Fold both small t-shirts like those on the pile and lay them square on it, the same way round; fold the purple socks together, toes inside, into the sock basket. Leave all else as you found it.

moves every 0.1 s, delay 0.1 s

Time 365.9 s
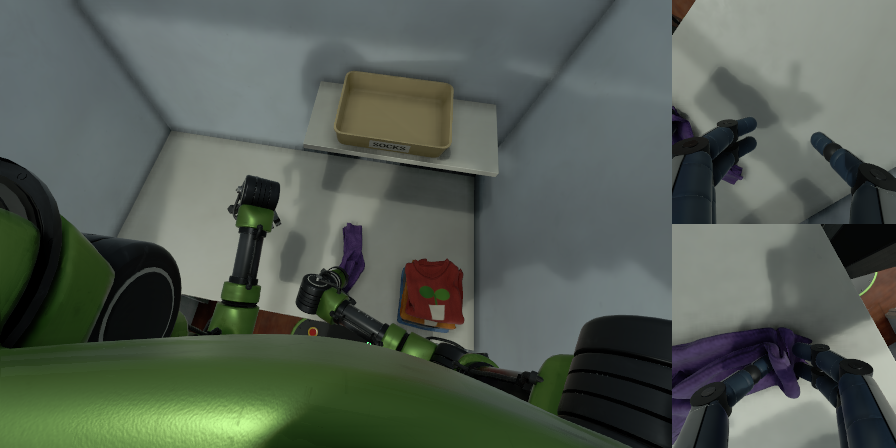C566 R501737296500600500431501427016t500483645i512516647m488516647e557654238 L451699345500600500448500586056t500537646i512464647m488464647e448653245

R503502501t500504500i500495500m500495500
Rt500504501i500495500m500495500
Ri500495500m500494500
Rt500504501i500495500m500494500
Rt500505500i500494500m500494500
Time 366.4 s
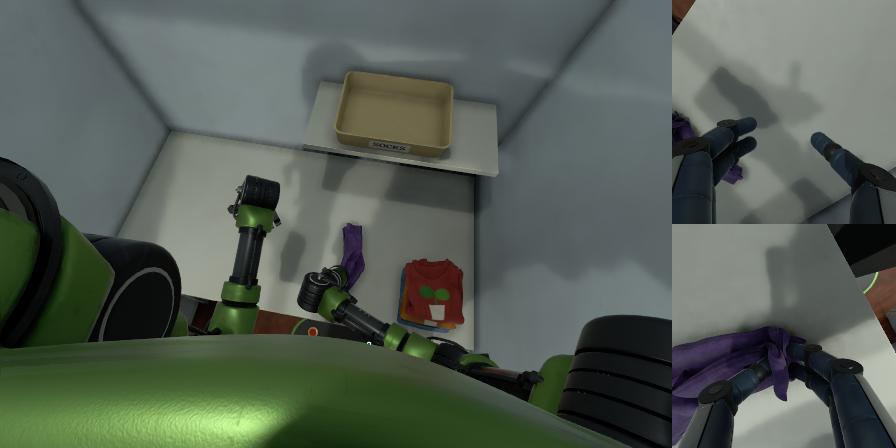C566 R501737297500600500431501427005t500488646i512509647m488509647e557654238 L451699345500600500448500586056t500537646i512464647m488464647e448653245

Rt500501500i500494500m500494500
Rt500499500i500494500m500493499
Ri500493499m500493499
Rt500508497i500494497m500493497
Rt500519492i500487493m500486493
Rt500528485i500480488m500479488
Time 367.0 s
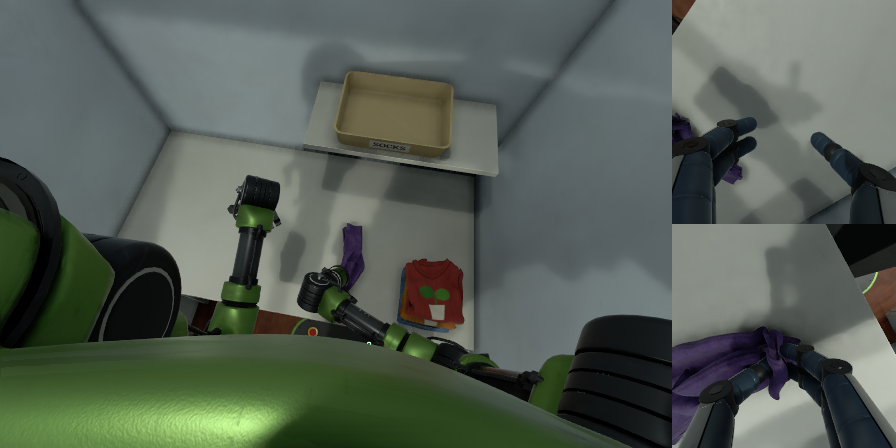C566 R501737297500600500431500427000t500488646i512504647m488504648e557654238 L451699345500600500448500586056t500537646i512464647m488464647e448653245

Rt500529483i500478487m500477486
hold
hold
R502495500497499502500
R504488502495498504500
R506482504493496506500
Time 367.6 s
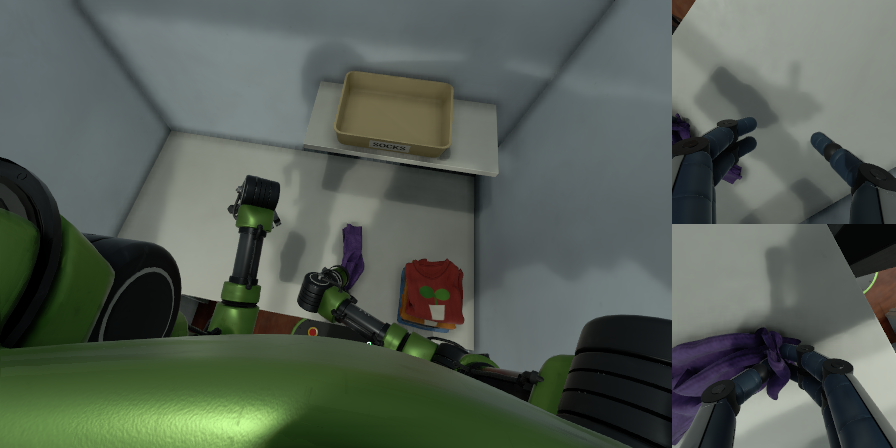C566 R502736297499600499432499427000t500490645i512504647m488504647e558654238 L451699345500600500448500586056t500537646i512464647m488464647e448653245

R507479506492495507500
R508479507491493508500
R508480508490493509500
R509482509489492509500
R509484511488492509500
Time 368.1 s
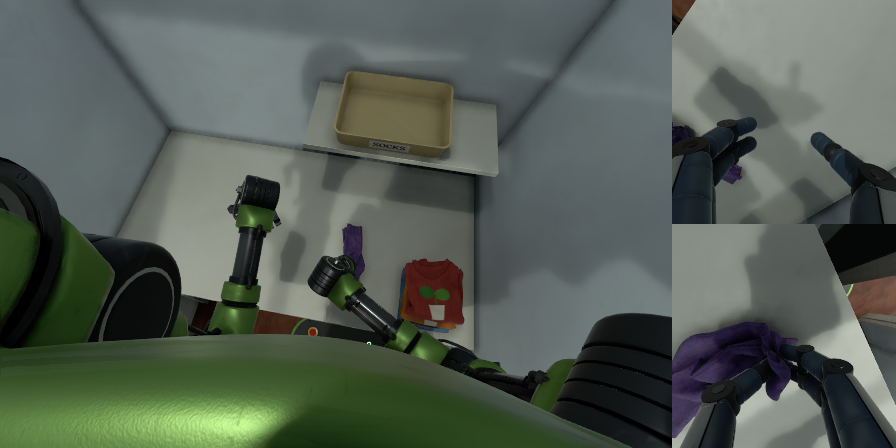C566 R504728299489598486439482423000t500491645i512504647m488504647e560654235 L451698345500600500448500586056t500537646i512464647m488464647e448653245

R509487512487491509500
R509489513486491510500
R509493513485491510500
R509496513485491509500
R508498513484491509500
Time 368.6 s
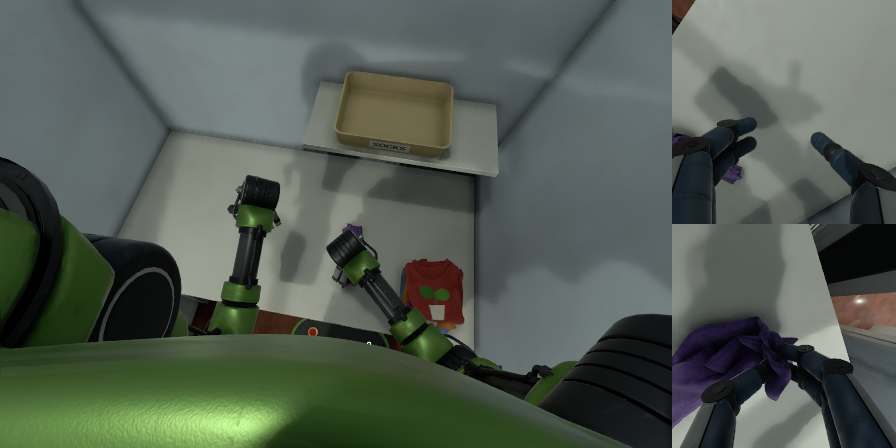C566 R507724304479591465452460422000t500491644i512504647m488504647e557654239 L451699345500600500448500586056t500537646i512464647m488464647e448653245

R508500513484491508500
R507500514484492508500
R507501514484492508500
R506501513484492508500
R506502513484492507500
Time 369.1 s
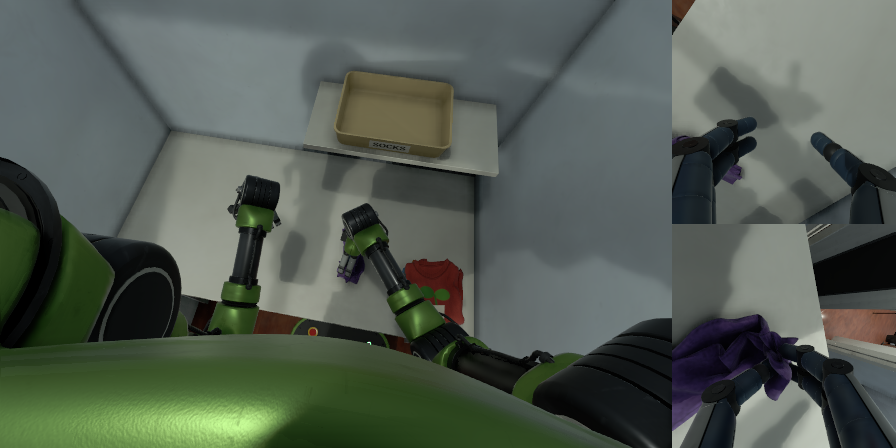C566 R510724309475578443467438429000t500491644i512504647m488504647e552652252 L451699345500600500448500586056t500537646i512464647m488464647e448653245

R506503513485493506500
R505505512486493506500
R505508512487494505500
R504510511488494504500
R504511510490495504500
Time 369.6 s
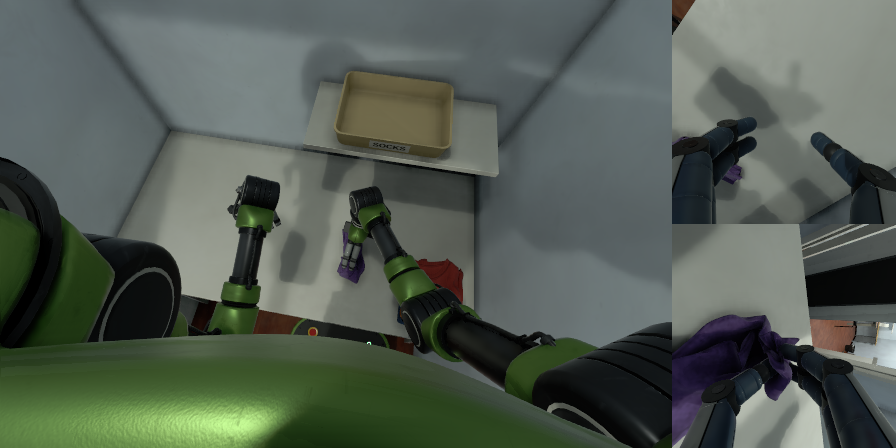C566 R512726314475562425480421442000t500491644i512504647m488504647e548647270 L451699345500600500448500586056t500537646i512464647m488464647e448653245

R503509508491495503500
R502506505
R501503502497498501500
R501501500
hold
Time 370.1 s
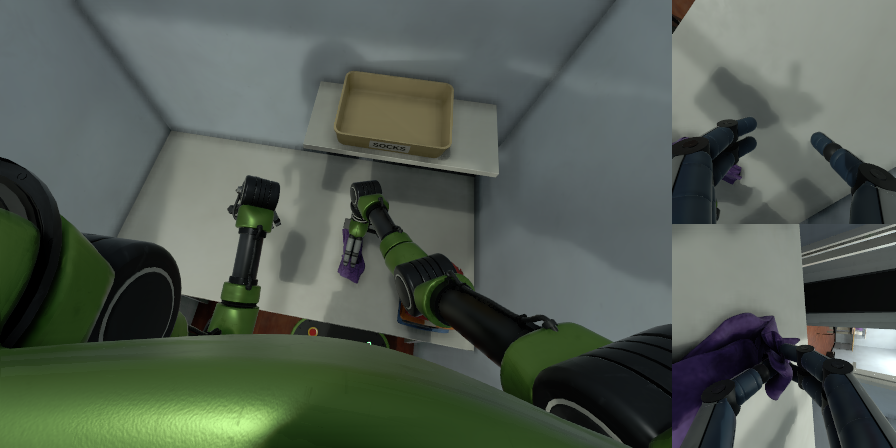C566 R513729316478553418486415449000t500491644i512504647m488504647e545642280 L451699345500600500448500586056t500537646i512464647m488464647e448653244

hold
hold
hold
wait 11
R501500501501500500500
R502501504502500500500
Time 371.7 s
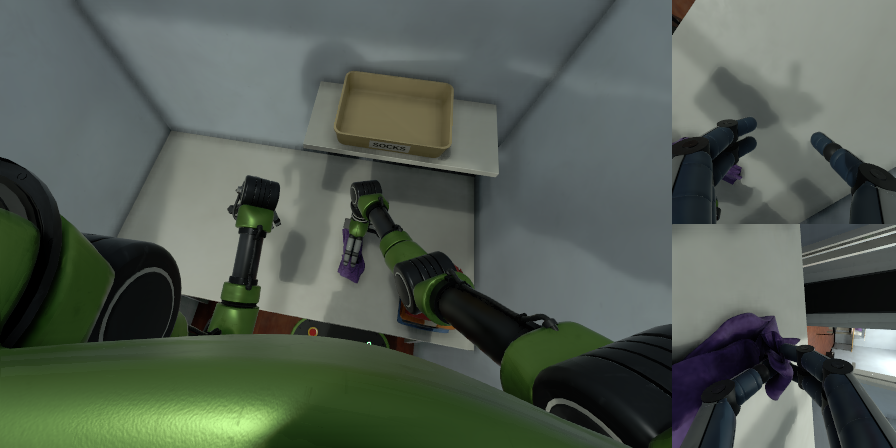C566 R513729316478553418486415449000t500491644i512504647m488504647e545642281 L451699345500600500448500586056t500537646i512464647m488464647e448653244

R503502507
R503502507
R502501506
R501500503
hold
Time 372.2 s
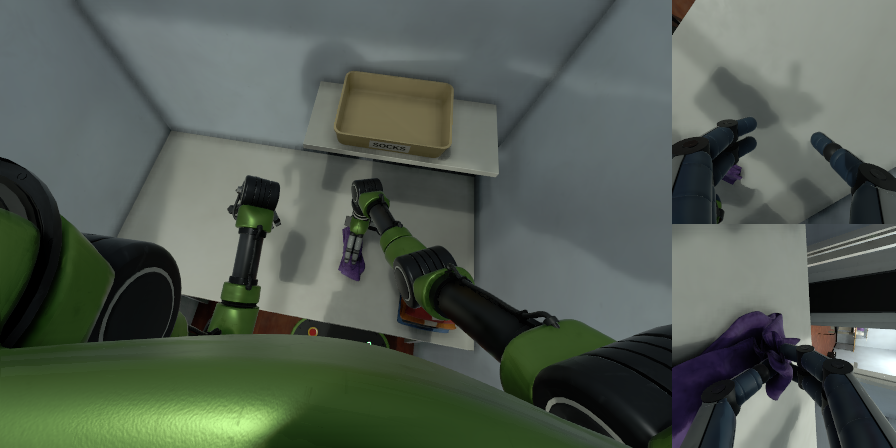C566 R514729319477554419486416448000t500491644i512504647m488504647e545640283 L451699345500600500448500586056t500537646i512464647m488464647e448653244

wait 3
Rt500525485i500480488m500480487
Rt500514493i500492494m500491494
Rt500497499i500508498m500508498
Rt500488502i500515500m500515500
Rt500485502i500516500m500516500
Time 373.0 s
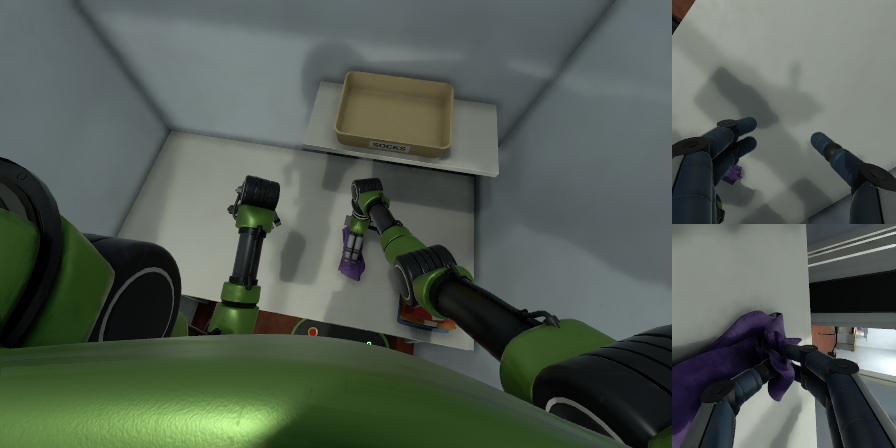C566 R514729319478554419486416448004t500489644i512510645m488510646e545640283 L451699345500600500448500586056t500537646i512464647m488464647e448653244

Ri500512501
Rt500495501i500505501m500505501
Rt500499500m500501500
R500499498t500501500i500499500m500499500
R500498498i500499500
R500497497
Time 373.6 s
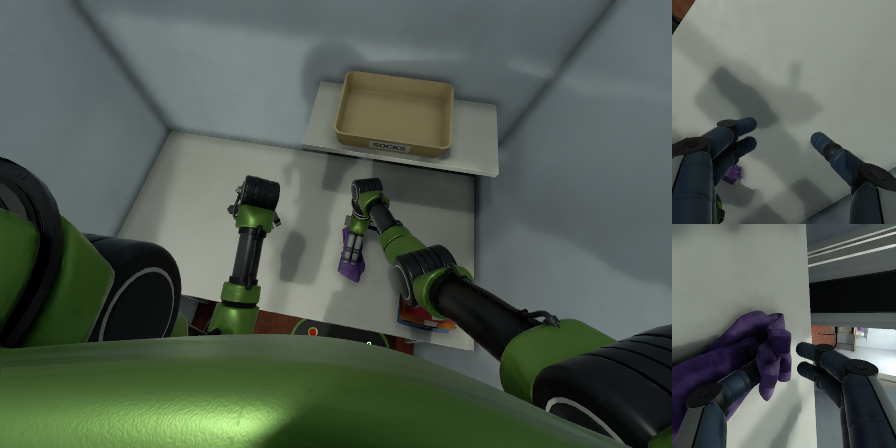C566 R514729319478554419486416448025t500478645i512521647m488521647e545640283 L451699345500600500448500586056t500537646i512464647m488464647e448653244

R500496497
R500496497
R500495497
R500496497
R500496497
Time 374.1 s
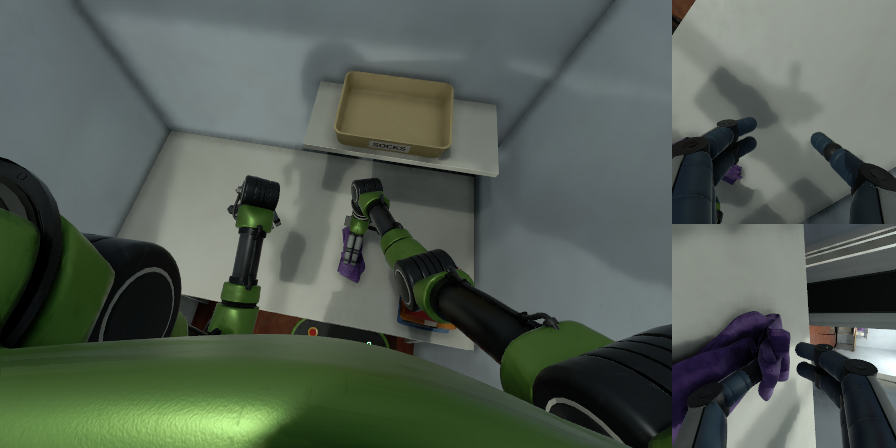C566 R514728318478554419486416447025t500479645i512520647m488520647e545642281 L451699345500600500448500586056t500537646i512464647m488464647e448653244

R500497498
R500497500
R501498503
R502498506
R503498508
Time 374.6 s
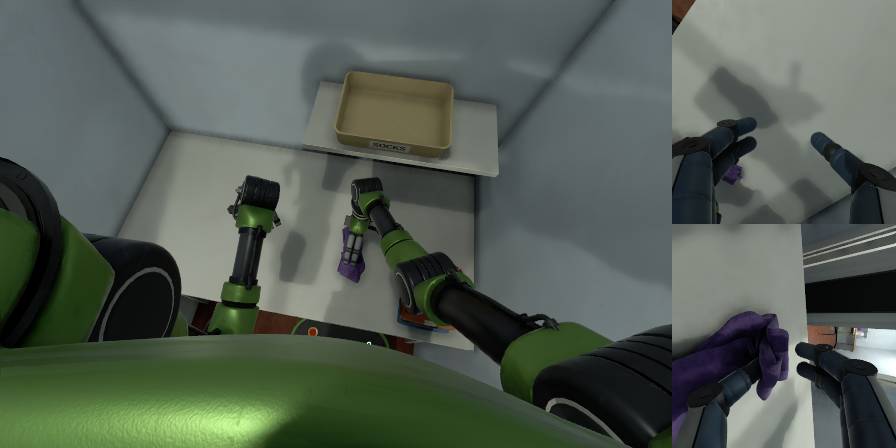C566 R514727319478554419486416448025t500479645i512520647m488520647e545642281 L451699345500600500448500586056t500537646i512464647m488464647e448653244

R504498510
R504496512
R504494512
R504492512
R504489510
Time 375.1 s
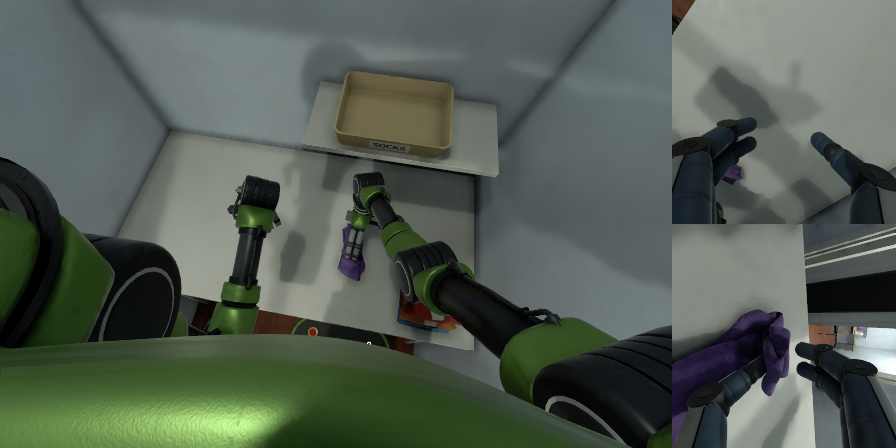C566 R515726323478554419486416448025t500479645i512520647m488520647e545638287 L451699345500600500448500586056t500537646i512464647m488464647e448653244

R503488508
hold
R501495502
hold
hold
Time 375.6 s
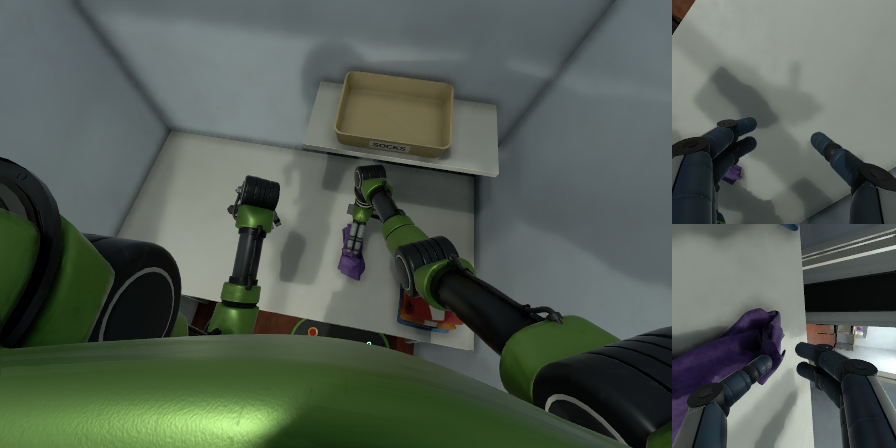C566 R516723326478554419486416448025t500479645i512520647m488520647e545638287 L451699345500600500448500586056t500537646i512464647m488464647e448653244

hold
hold
R500498497504500499500t500492500i500508500m500508500
R499497495507501498500
R499495493511501496500
R498495491514501496500
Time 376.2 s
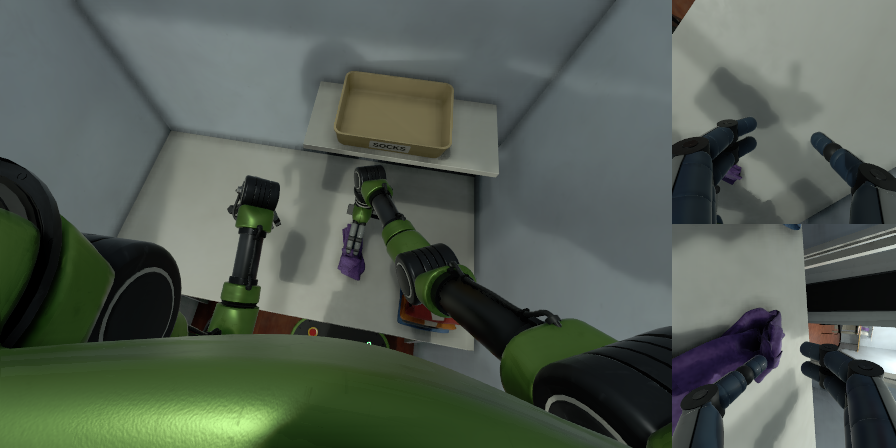C566 R516722325478560423484420443038t500472646i512527647m488527647e546642281 L451699344500600500448500586056t500537646i512464647m488464647e448653244

R498494490516501495500i500501500
R497494489517501495500
R497493490518501495500
R497492489519501495500
R497492489521501494500
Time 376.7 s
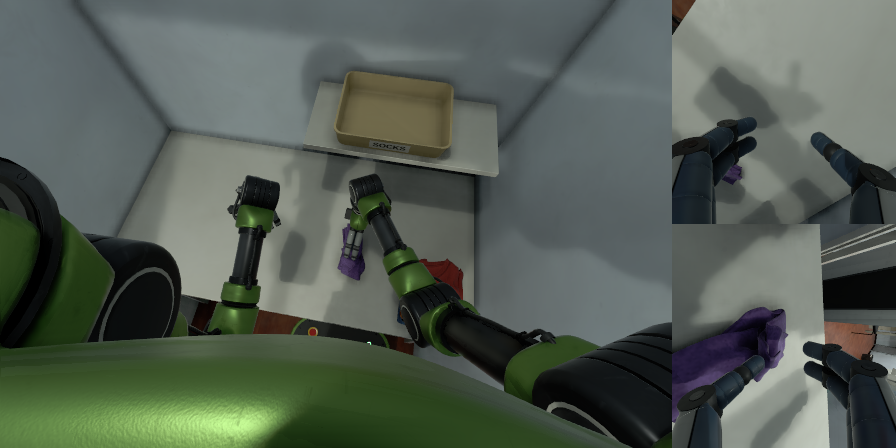C566 R515721323482576438478435427040t500471646i512528647m488528647e548648267 L451699345500600500448500586056t500537646i512464647m488464647e448653245

R497491488522500494500
R497491488522500493500
R496491488522501493500
R496492488522501493500
R496493488523501493500
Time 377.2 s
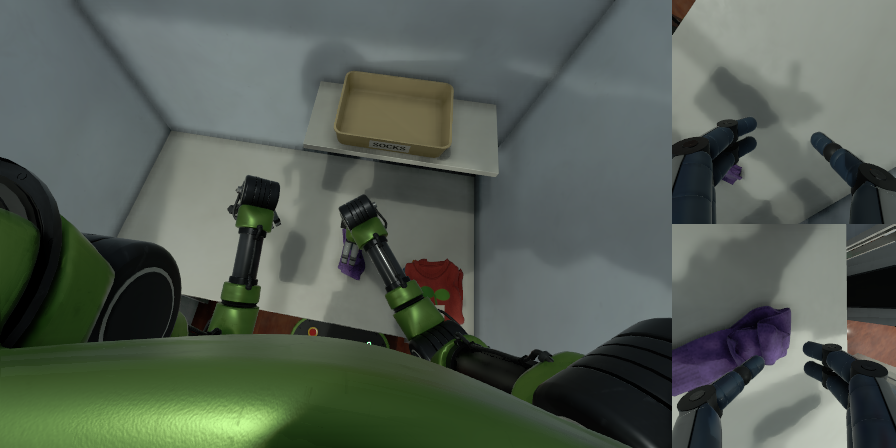C566 R513717319490594467472466410040t500471645i512528647m488528647e554653246 L451699345500600500448500586056t500537646i512464647m488464647e448653245

R496494489523500493500
R496496489523501494500
R496498489522501494500
R497500489521501494500
R497502490520500494500
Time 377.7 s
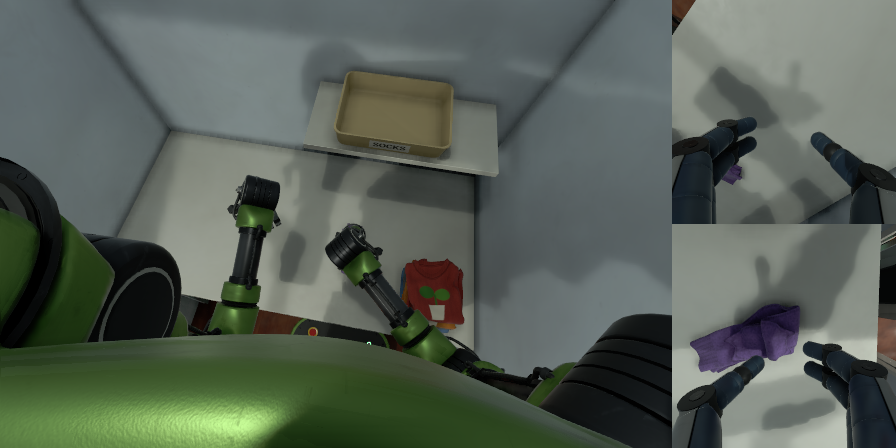C566 R512716316500600498469498405040t500471645i512528647m488528647e561654234 L451699345500600500448500586056t500537646i512464647m488464647e448653245

R497503490519500494500
R497504491518500494500
R497505492516501495500
R497505493514501496500
R498505493512501496500
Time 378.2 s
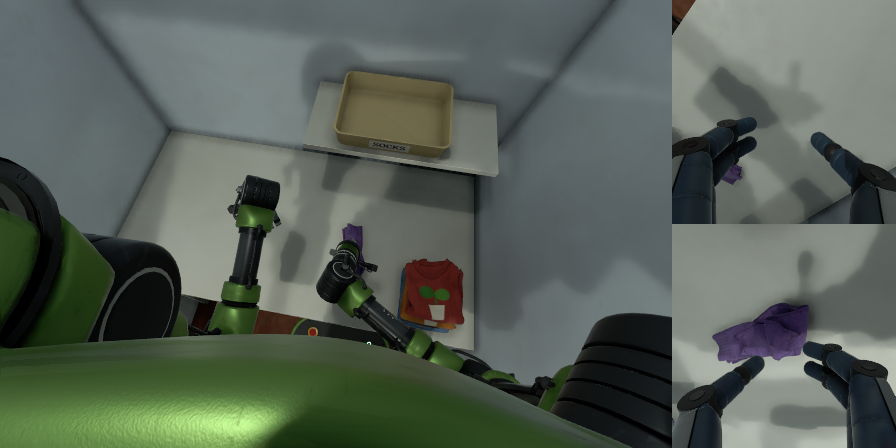C566 R511718313508597522469523408040t500471645i512528647m488528647e567653231 L451699345500600500448500586056t500537646i512464647m488464647e448653245

R499503495509500497500
hold
hold
hold
hold
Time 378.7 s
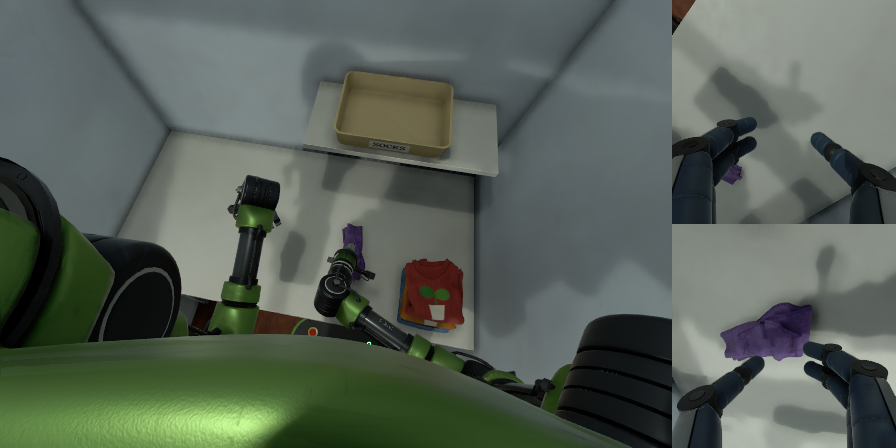C566 R511719312510595530470531410040t500471645i512528647m488528647e568653230 L451699345500600500448500586056t500537646i512464647m488464647e448653245

R500509497502499499500
R499519495505498499500
R499527494508497498500
R500528494508497498500
R501523497506498498500
R501517500
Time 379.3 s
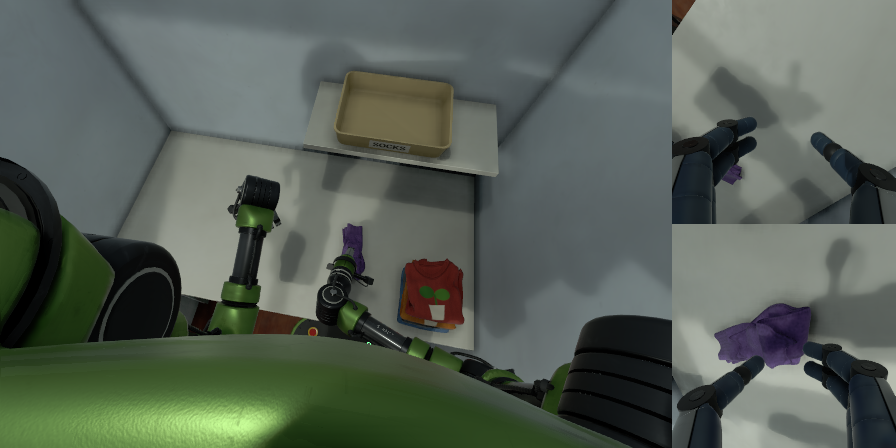C566 R510726311511593536473538411040t500471645i512528647m488528647e568653231 L451699345500600500448500586056t500537646i512464647m488464647e448653245

R502510506
R503505512
R504501517
R504498520
R505496522
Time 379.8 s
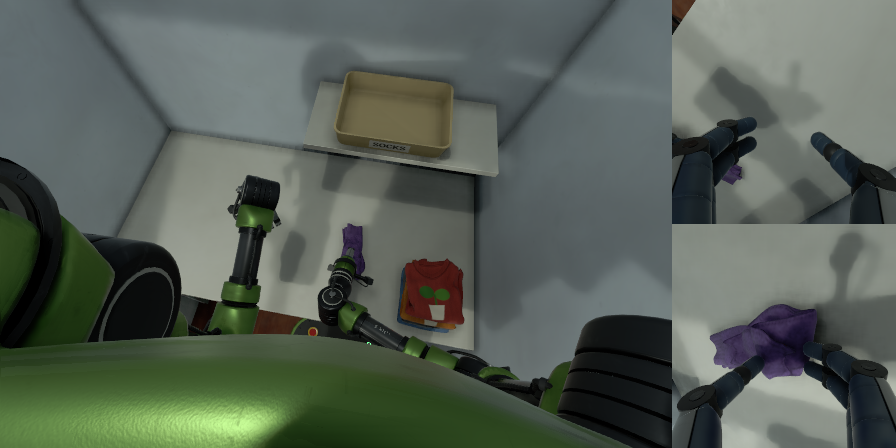C566 R511730315512592538474540412040t500471645i512528647m488528647e565653232 L451699345500600500448500586056t500537646i512464647m488464647e448653245

R506494523
R506493523
R506492523501500500500
R506492523
R507494523
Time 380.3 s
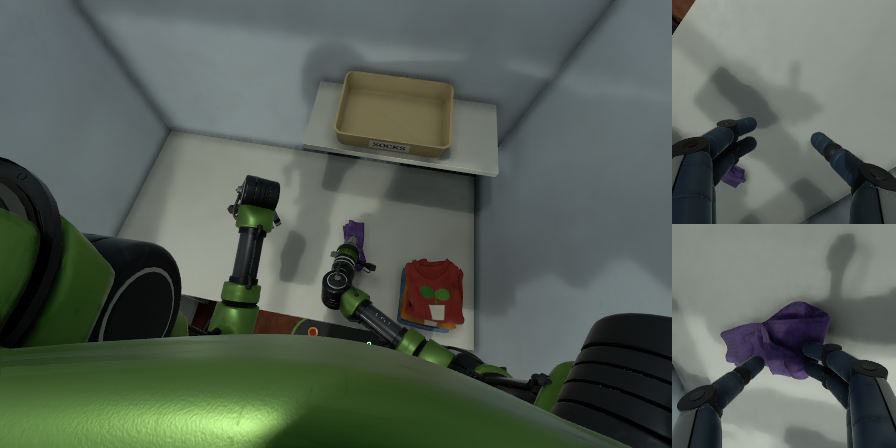C566 R514728325512592538474540412040t500471645i512528647m488528647e562654234 L451699345500600500448500586056t500537646i512464647m488464647e448653245

R506496522
R506498522
R506499520
R506500518
R504500512
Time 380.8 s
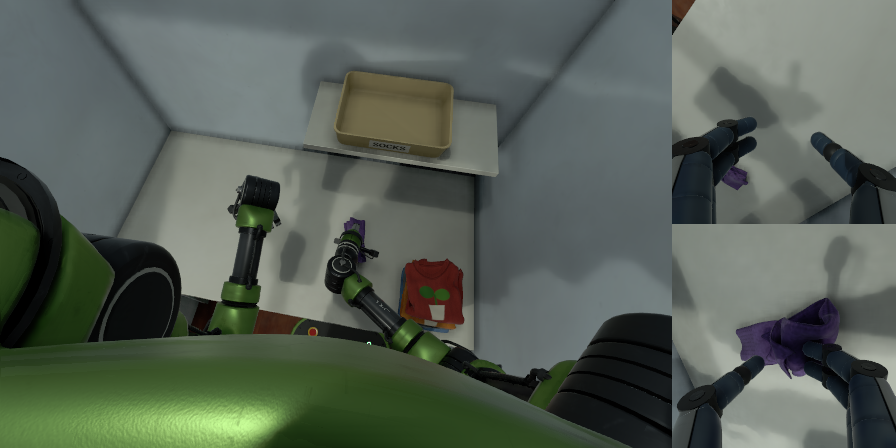C566 R516727334512591539474540412040t500471645i512528647m488528647e559654237 L451699345500600500448500586056t500537646i512464647m488464647e448653245

hold
hold
hold
hold
R500500500496500502500t500502500i500498500m500498500
R501501501491500503500t500507498i500494499m500494499
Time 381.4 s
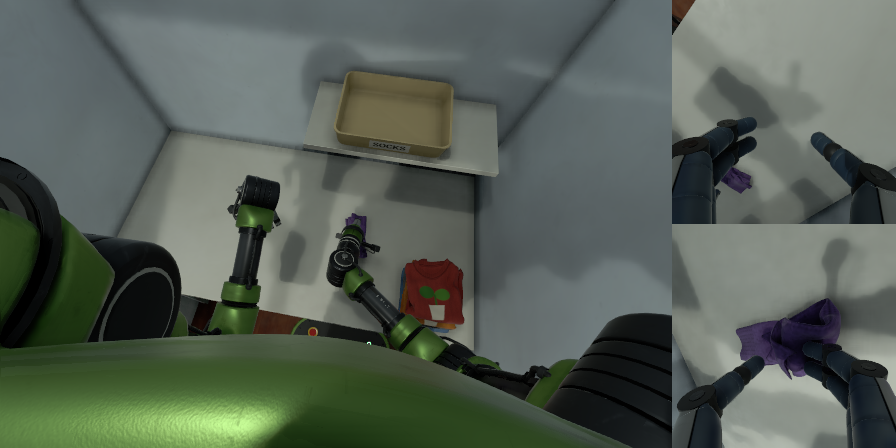C566 R517727336512591539474541412040t500471645i512528647m488528647e558654237 L451699345500600500448500586056t500537646i512464647m488464647e448653245

R501502502485500504500t500503499i500497499m500498499
R501503502482500505500t500508498i500493499m500494499
R501503502480500506500t500498501i500501501m500501501
R501503502479500506500i500502501m500501501
R501504502479500506500
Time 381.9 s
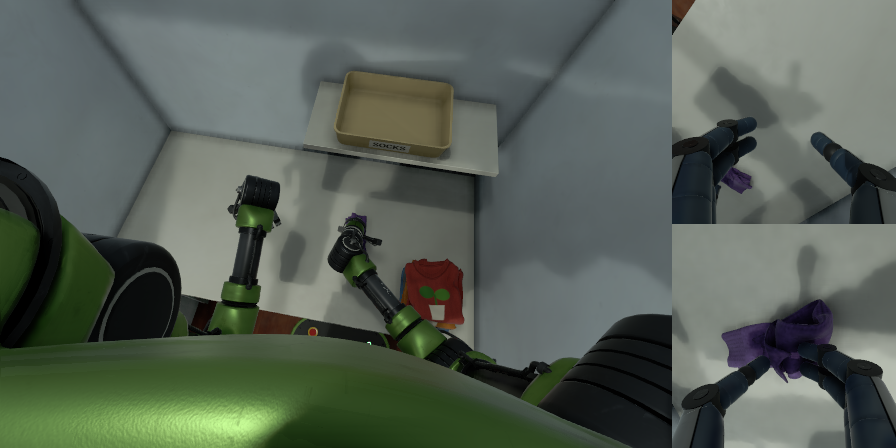C566 R517729337506598518472519406030t500476644i512523646m488524646e555654242 L451699345500600500448500586056t500537646i512464647m488464647e448653245

R500503502480500507500
R500503501481500506500
R501503501483500505500
R501502501486500504500
R501501500489500504500
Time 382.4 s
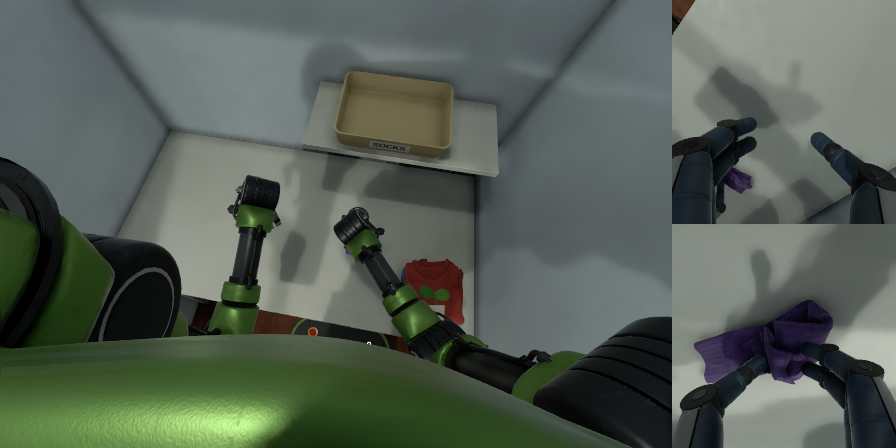C566 R517731337498600491471491405035t500473645i512525647m488525647e551652251 L451699345500600500448500586056t500537646i512464647m488464647e448653245

R500500500
hold
hold
hold
R501500499
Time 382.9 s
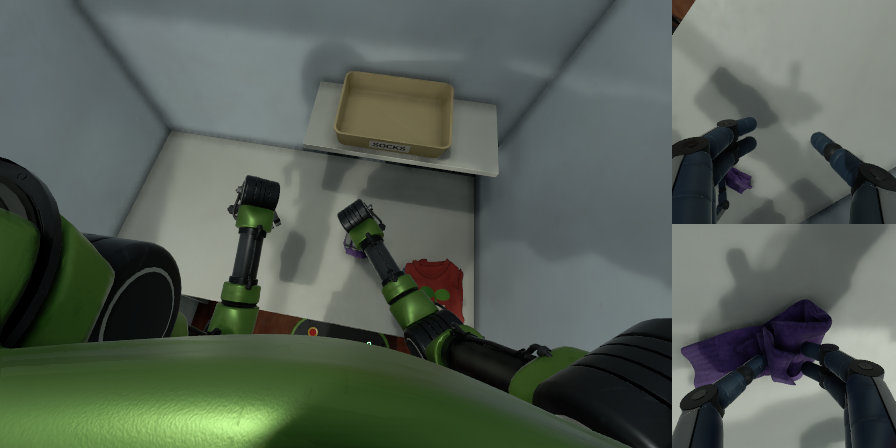C566 R517731337495599484472483406035t500473645i512525647m488525647e551652254 L451699345500600500448500586056t500537646i512464647m488464647e448653245

hold
R501501499498500500500
R501503500495500501500
R500504501493500502500
R500505502491500503500
R500504503491500503500
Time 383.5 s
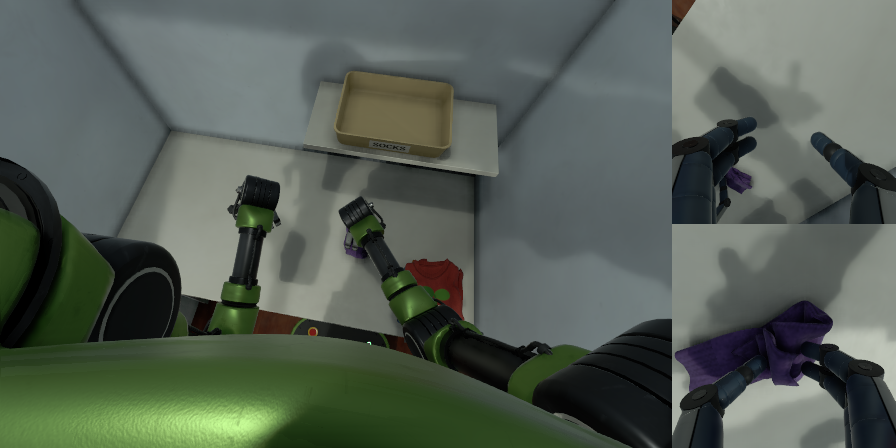C566 R517732337494597479472478407035t500473645i512525647m488525647e550652256 L451699345500600500448500586056t500537646i512464647m488464647e448653245

hold
hold
hold
hold
R500500498t500502500i500497500m500497500
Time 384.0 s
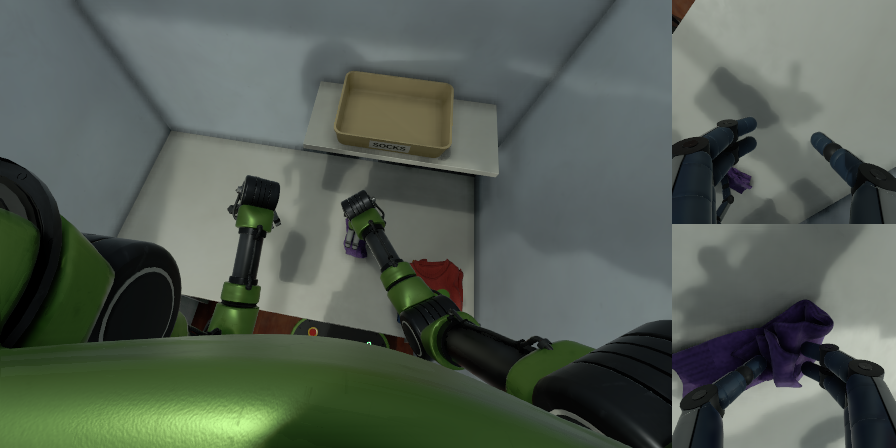C566 R517733338492596472472470409035t500473645i512526647m488525647e549650260 L451699345500600500448500586056t500537646i512464647m488464647e448653245

Rt500505500i500495500m500495500
R500501497i500495500m500495500
R500501496t500505500i500495500m500495500
R499501495t500505500i500495500m500495500
R499500495t500505500i500495500m500495500
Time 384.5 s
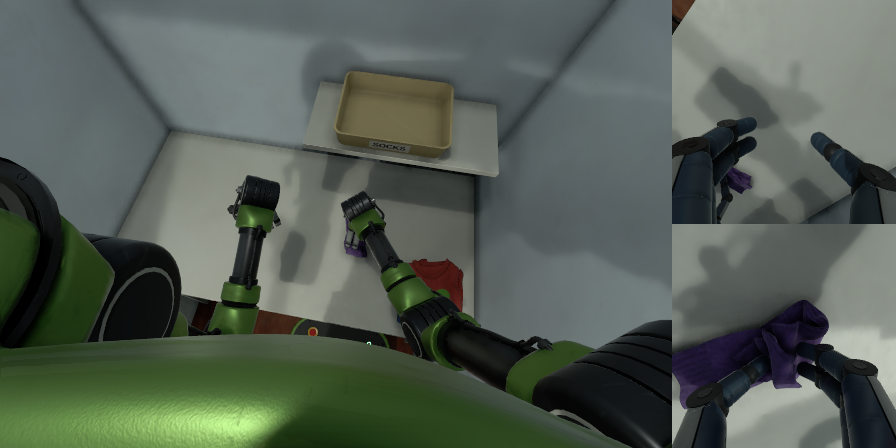C566 R517733337492596472472471408023t500479645i512520647m488519647e549650260 L451699345500600500448500586056t500537646i512464647m488464647e448653245

R499501495t500505500i500494500m500495500
R500501495t500505500i500494500m500495500
R500501495t500505500i500494500m500495500
R500501496t500505500i500494500m500495500
R500501496t500505500i500494500m500494500
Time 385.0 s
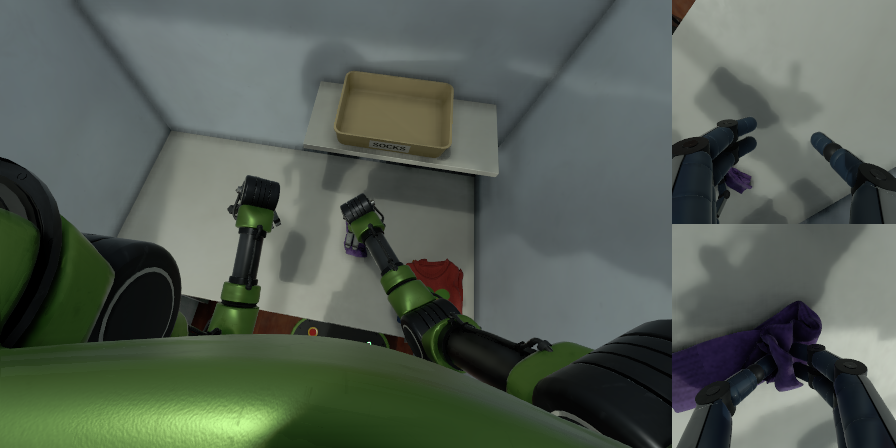C566 R517734335492596472472471408010t500486646i512513647m488513647e549651259 L451699345500600500448500586056t500537646i512464647m488464647e448653245

Rt500506500i500493499m500494500
Rt500506500i500492499m500494500
Rt500502499i500492499m500493499
Ri500496499m500492499
Ri500497498m500491498
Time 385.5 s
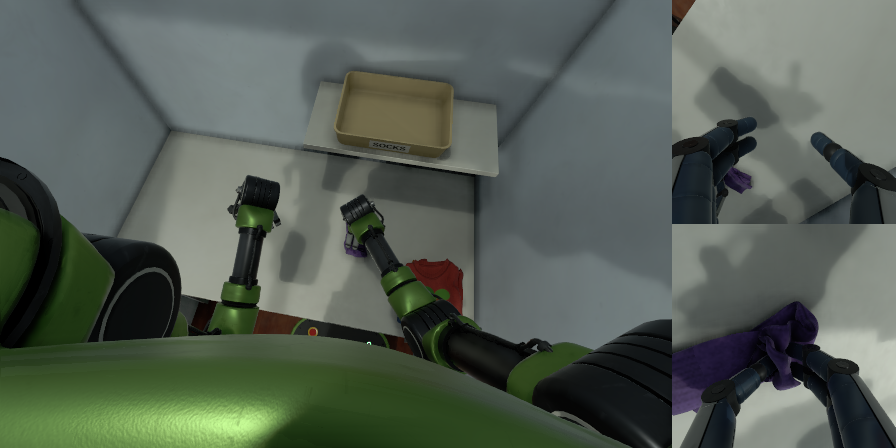C566 R517734335492596472472471408007t500485647i512509649m488508648e549651258 L451699345500600500448500586056t500537646i512464647m488464647e448653245

Rt500506498i500495498m500496498
R500500499t500513495i500489496m500492496
Rt500522490i500482492m500485492
Rt500531483i500475487m500477487
Rt500532481i500474486m500475486
hold
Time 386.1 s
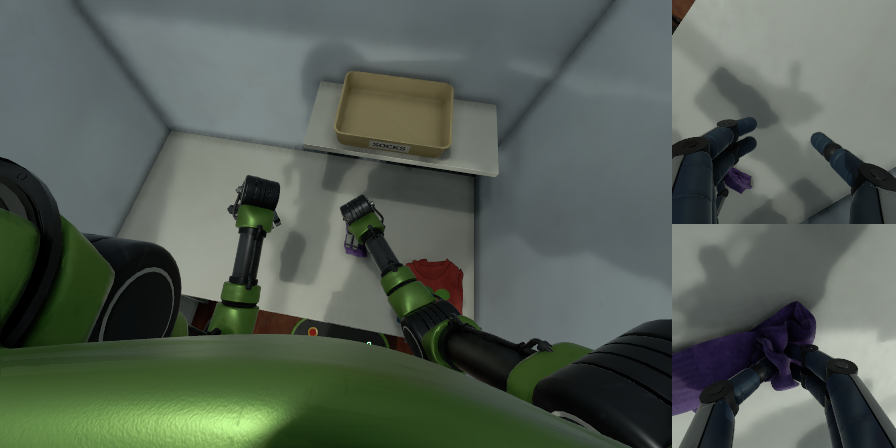C566 R516734335492596472472471408002t500488646i512507647m488507647e549651258 L451699345500600500448500586056t500537646i512464647m488464647e448653245

Rt500530482
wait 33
R500495497
R500490496
R499485493
R499482491
R498483488
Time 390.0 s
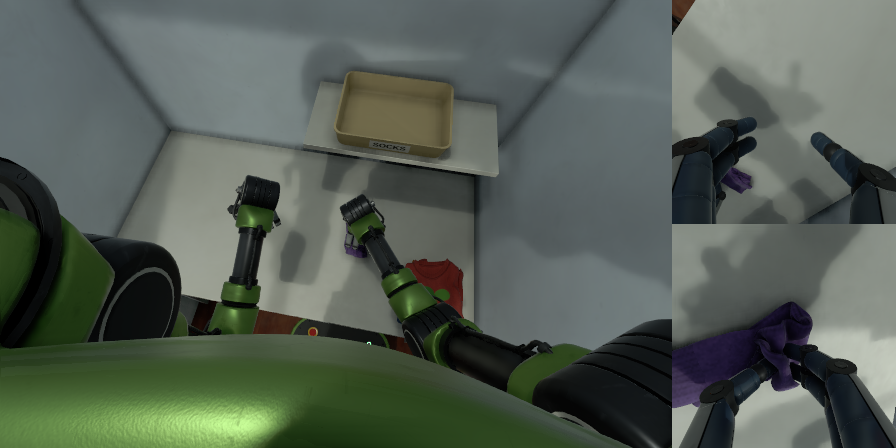C566 R516730333492596472472471408002t500488646i512507647m488507647e550651256 L451699345500600500448500586056t500537646i512464647m488464647e448653245

R497484485
R496486484
R495489481
R495491482
R496494483
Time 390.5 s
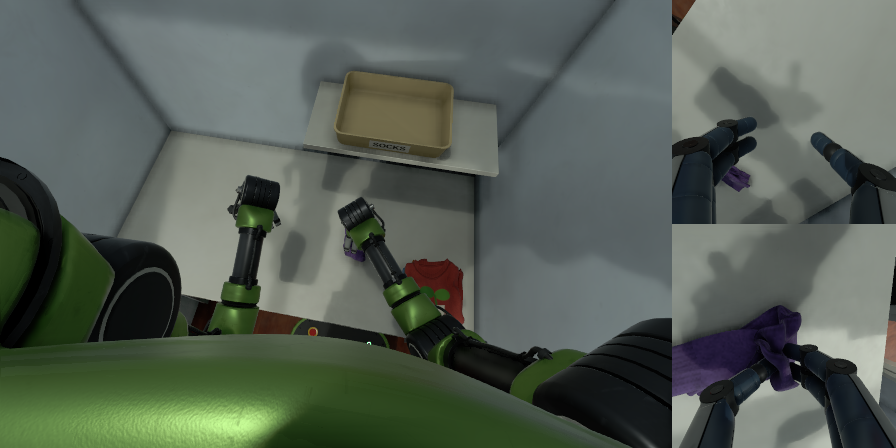C566 R515725327492596472472471408002t500488646i512507647m488507647e552653250 L451699345500600500448500586056t500537646i512464647m488464647e448653245

R497496488
hold
hold
hold
hold
R499500494499500500500
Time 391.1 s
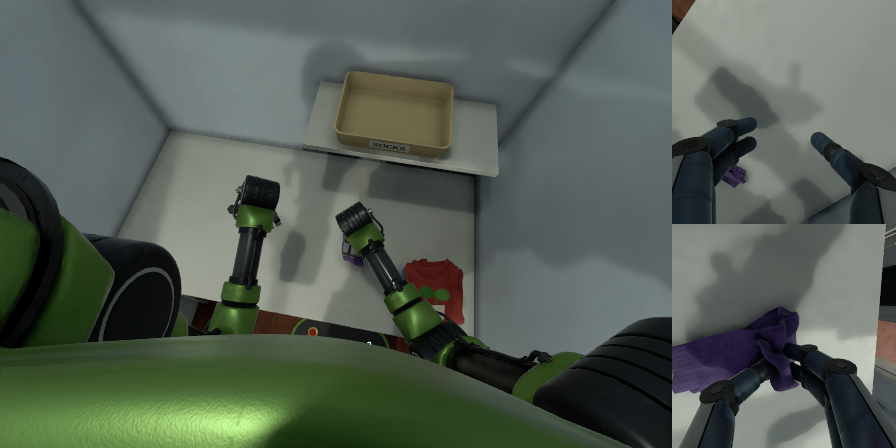C566 R514724324492596472472471408002t500488646i512507647m488507647e553653248 L451699345500600500448500586056t500537646i512464647m488464647e448653245

R498501489497500501500
R497502484496501501500
R496503482494501502500
R496504482494501502500
R496505482493501502500
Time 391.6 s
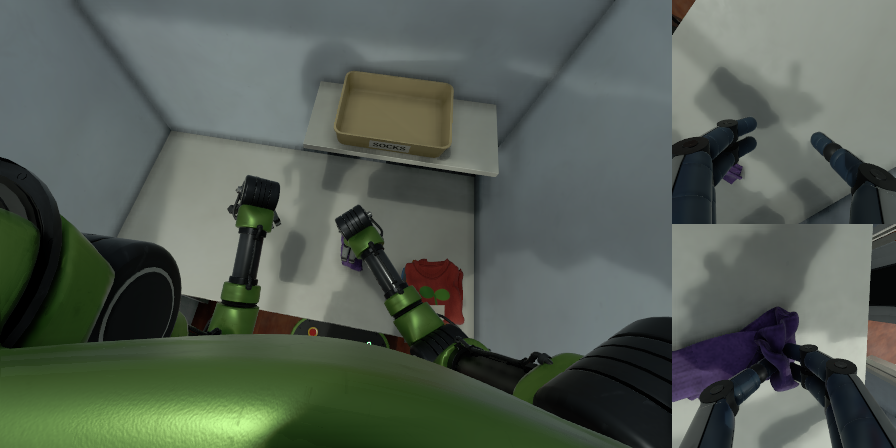C566 R513725320490594467472466410002t500488646i512507647m488507647e553653247 L451699345500600500448500586056t500537646i512464647m488464647e448653245

R495506483492501502500
R496507484492501503500
R496507485492501503500
R497507487493501503500
R497507490494501502500
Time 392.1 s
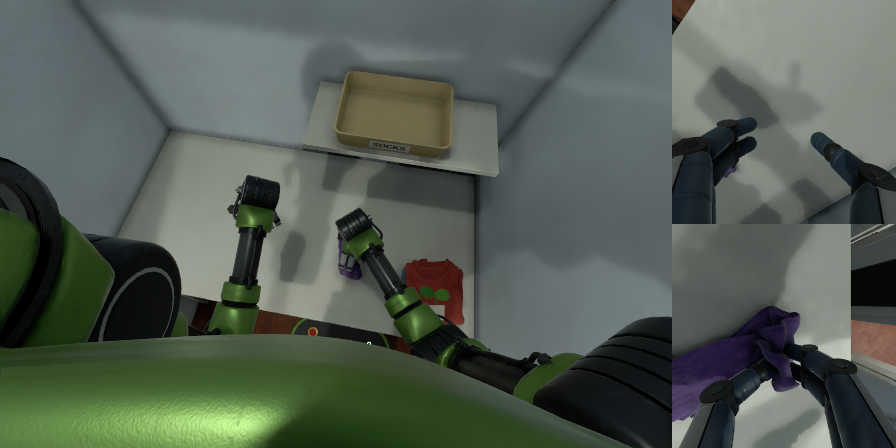C566 R511728313486589457472455415002t500488645i512507647m488507647e553653247 L451699345500600500448500586056t500537646i512464647m488464647e448653245

R498506492495501502500
R499504495496501501500
R500502497
hold
hold
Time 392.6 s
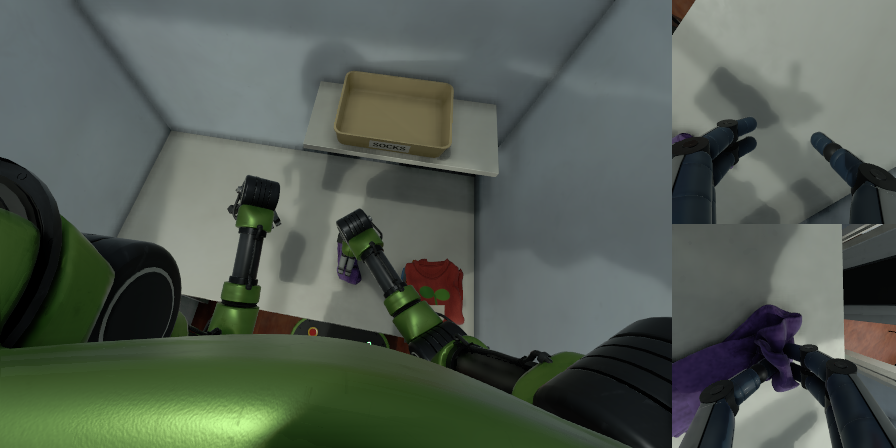C566 R510730311484587452472450418002t500488645i512507647m488507647e553653248 L451699345500600500448500586056t500537646i512464647m488464647e448653245

hold
Rt500529483i500476487m500476487
Rt500519489i500485492m500486492
R500499498t500500497i500505497m500505497
Rt500486500i500518499m500518499
Rt500483501i500520500m500520500
Rt500482501i500519500m500519500
Rt500492500i500508500m500508500
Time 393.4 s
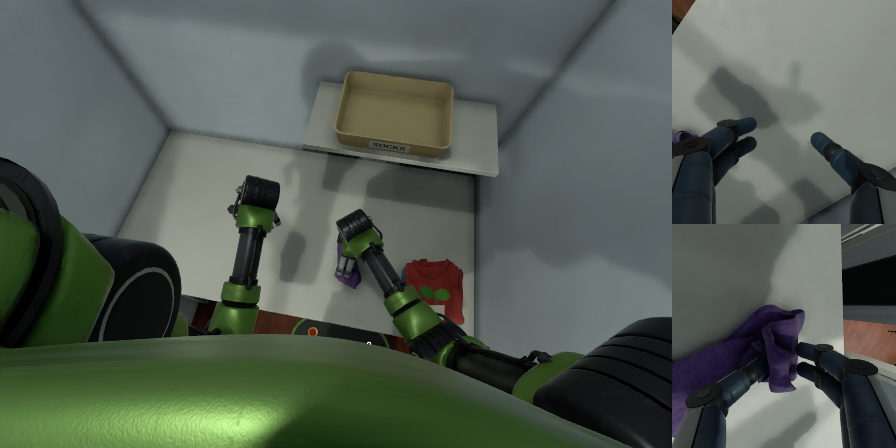C566 R510729310484587452472450418031t500475645i512523647m488523646e553653248 L451699345500600500448500586056t500537646i512464647m488464647e448653245

Rt500499500i500502500m500502500
Ri500498500
R500499498
hold
R499498497
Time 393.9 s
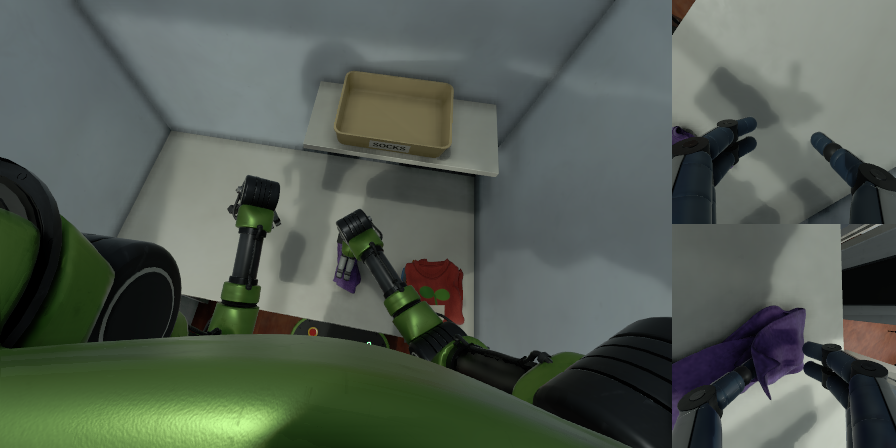C566 R510729310484587452472450418039t500472645i512527646m488528646e553653248 L451699345500600500448500586056t500537646i512464647m488464647e448653245

R499497496
R499496496
R499495497
R500493498
R500492499
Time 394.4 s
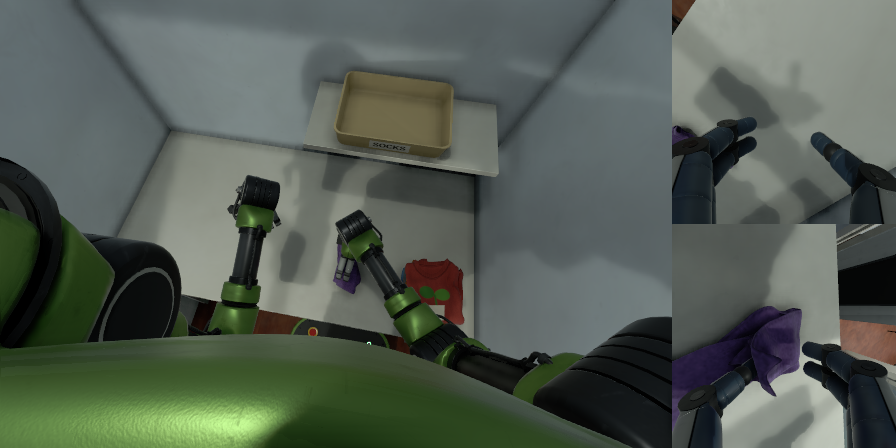C566 R509728309484587452472450418039t500472645i512527646m488527646e553653247 L451699345500600500448500586056t500537646i512464647m488464647e448653245

R501490501
R502487505501499500500
R503481516507497498500
R503477528513494496500
R503478537518492495500
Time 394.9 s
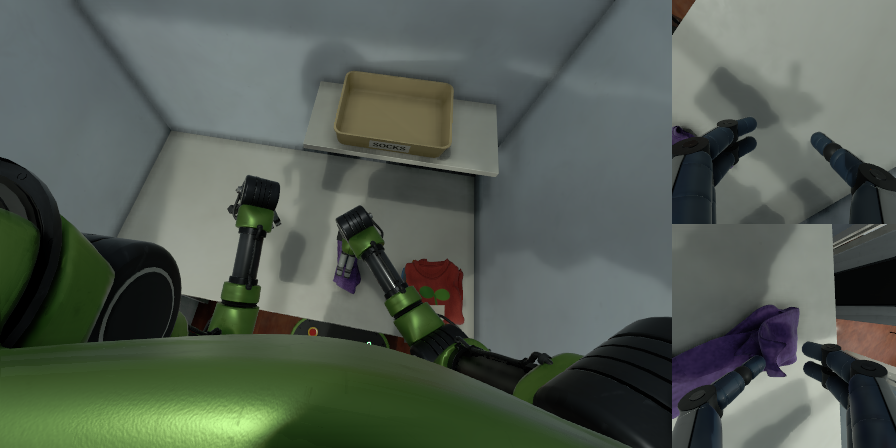C566 R510722314487589457474455415039t500472645i512527646m488527646e553653247 L451699345500600500448500586056t500537646i512464647m488464647e448653245

R503483541520491495500
R504492542521491495500
R505501542521491495500
R505509537521492496500
R504514530520493497500
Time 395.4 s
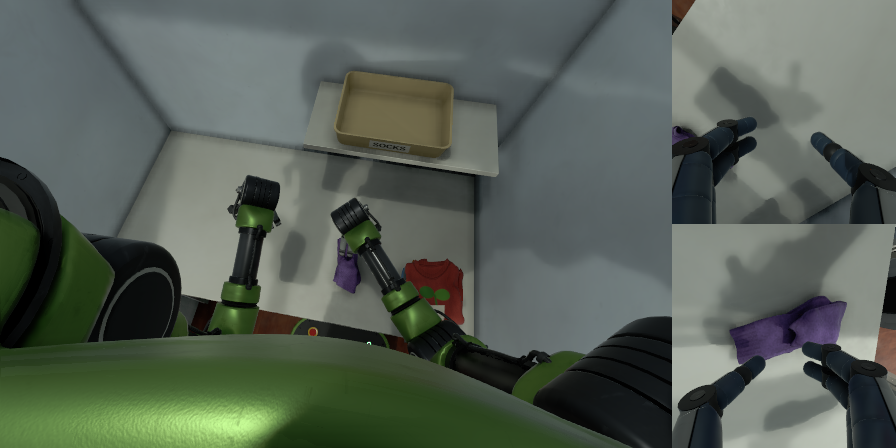C566 R512720331497598483483482403038t500472645i512527646m488527646e552653249 L451699345500600500448500586056t500537646i512464647m488464647e448653245

R503515520517494498500
R502513511513496498500
R501509504508497499500
hold
hold
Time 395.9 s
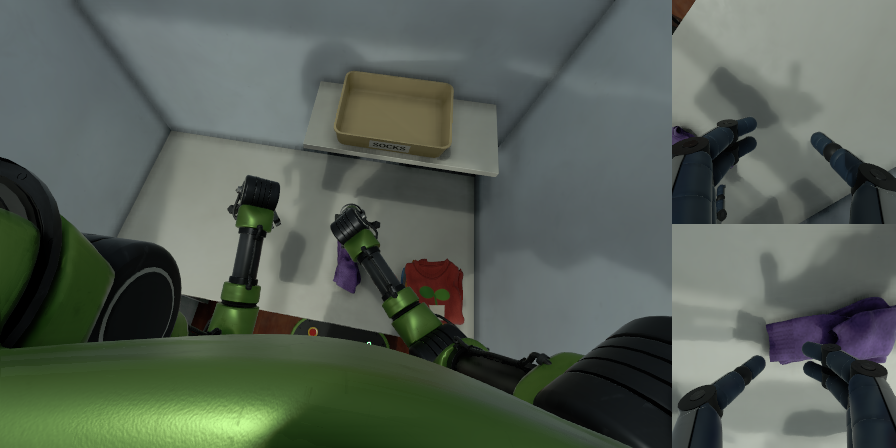C566 R513724337500600499489499401038t500472645i512527646m488527646e553653247 L451699345500600500448500586056t500537646i512464647m488464647e448653245

R500500499501500500500
hold
hold
hold
R499508499498498500500
R497517499496496501500
